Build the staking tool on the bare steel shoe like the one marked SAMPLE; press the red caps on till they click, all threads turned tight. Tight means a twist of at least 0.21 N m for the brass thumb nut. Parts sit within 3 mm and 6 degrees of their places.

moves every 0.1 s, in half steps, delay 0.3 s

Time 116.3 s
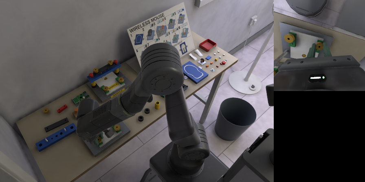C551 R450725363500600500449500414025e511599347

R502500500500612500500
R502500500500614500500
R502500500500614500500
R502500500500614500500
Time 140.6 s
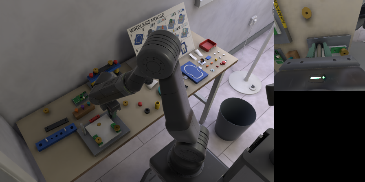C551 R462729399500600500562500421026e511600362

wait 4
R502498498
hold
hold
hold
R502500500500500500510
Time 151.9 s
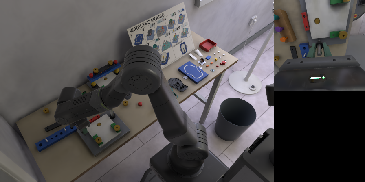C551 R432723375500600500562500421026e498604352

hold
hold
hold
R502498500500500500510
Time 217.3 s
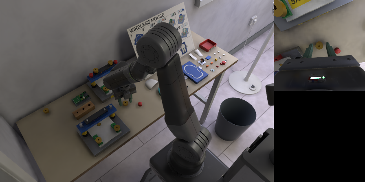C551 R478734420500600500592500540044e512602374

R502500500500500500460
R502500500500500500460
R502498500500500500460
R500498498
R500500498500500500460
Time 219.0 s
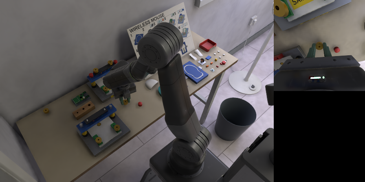C551 R478732420500600500592500540025e514601373

R456432445500440500500
R450438440500432500500
R452446439498430500500
R454454443498434500500
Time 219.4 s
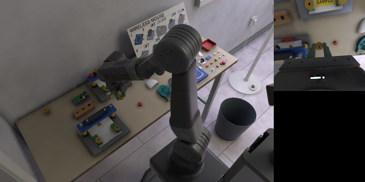C551 R472712413500600500578500562025e524596362

R461466454500446502500
R470482463500458502500
R481502474498470500500
R488520483498480500500
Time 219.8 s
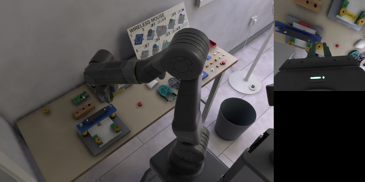C551 R462700401500600500537500593025e527595356

R493528491500488500500
R498526496
R502516498
R502504500
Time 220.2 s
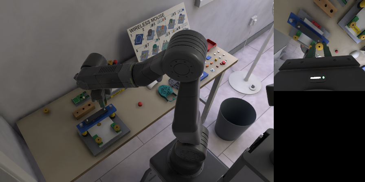C551 R456700394500600500513500599025e526595355

hold
hold
hold
hold
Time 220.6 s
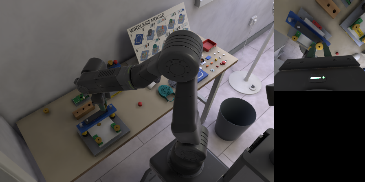C551 R456704394500600500511500599025e524595355

hold
R502500500
R500504502
R500508502
R502508500
R502508498
R502508500
R502506500
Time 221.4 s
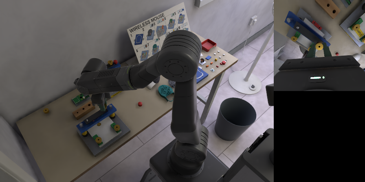C551 R456705394500600500511500599025e523596355

hold
hold
R500500500500542500500
R500500500500586500500
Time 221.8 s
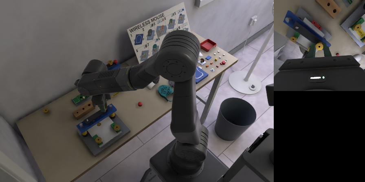C551 R456706394500600500511500599025e522596356

R502500500500602500500
R502500500500602500500
R502500500500602500500
R502500500500602500500
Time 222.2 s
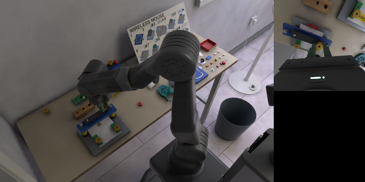C551 R456706394500600500550500586025e522596356

R502500500500602500500
R502500500500602500500
R502500500500602500500
R502500500500604500500
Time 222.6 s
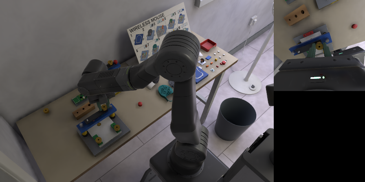C551 R456707394500600500596500527025e522596356

R502500500502604500500
R502500500502602500500
R502500500500602500500
R502500500500602500500
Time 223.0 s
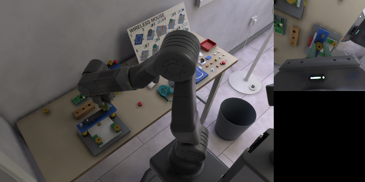C551 R456707394500600500587500452025e522596356

R502500500500602500500
R502500500500596500510
R502500500500560500508
hold
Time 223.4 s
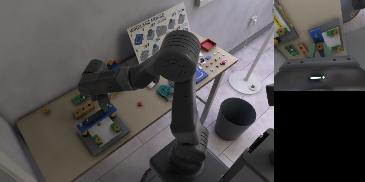C551 R456707394500600500529500404025e522596356

hold
R500500500500492500500
R500500500500454500500
R502500500500412500500
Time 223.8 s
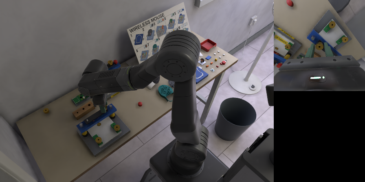C551 R456707394500600500493500400033e522596356

R502498498500392500500
R502498498500388500500
R500498500500388500500
R500500500500388500500
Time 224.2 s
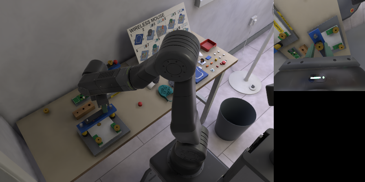C551 R456707394500600500527500404033e522596356

R502500500500388500500
R502498500500388500500
R502498500500388500500
R502500500500388500500
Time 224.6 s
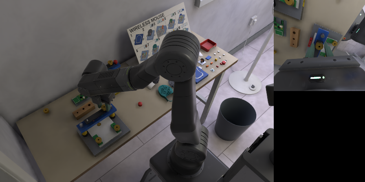C551 R456707394500600500594500466033e522596356

R502500500500388500500
R502498500500388500500
R502498500500388500500
R500498500500388500500
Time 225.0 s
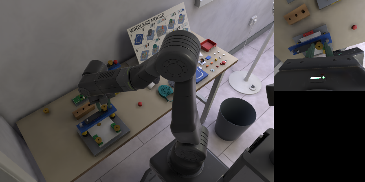C551 R456707394500600500588500548033e522596356

R500500500500388500500
R502500500500388500500
R502498500500388500500
R502498500500388500500
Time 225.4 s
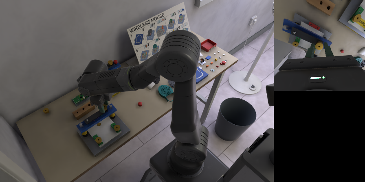C551 R456707394500600500532500595033e522596356

R502500500500388500500
R502500500500388500500
R500498498500388500500
R500498498500388500500
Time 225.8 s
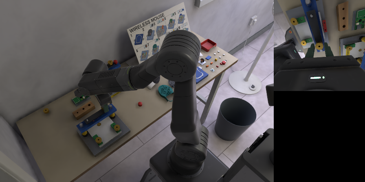C551 R456707394500600500442500581033e522596356

R502500500500388500500
R502500500500388500500
R502498500500388500500
R502498500500396502467
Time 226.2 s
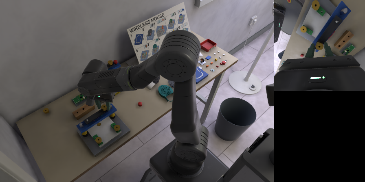C551 R456707394500600500400500510033e522596356

R502498500500436502500
R502500500500478500500
R500500500
hold
